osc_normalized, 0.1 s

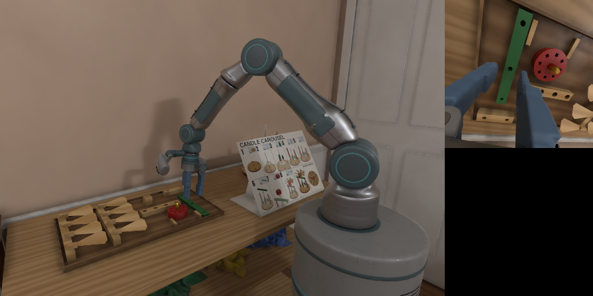R 511 311 63, -1 12 -99, -10 99 12, 40. Base. Camera -388 686 507, 83 -49 -25, -51 -86 0

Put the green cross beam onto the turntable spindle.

[-0.004, -0.001, -0.067, 0.000, 0.000, 0.000, 0.10, 0.000, 0.000, 0.000]
